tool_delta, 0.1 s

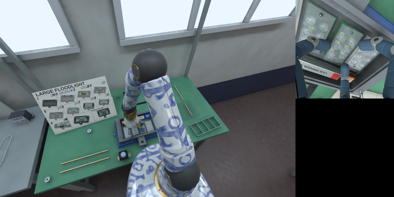R -95 758 371, 0 100 0, -96 0 -29, 53, tips 0 -34 136, 30 18 136, -30 18 136. Base. Camera 1605, 0 77 64, 100 0 0

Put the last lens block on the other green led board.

R501500489500500500502t500499500i502500501m498500501 B500500500
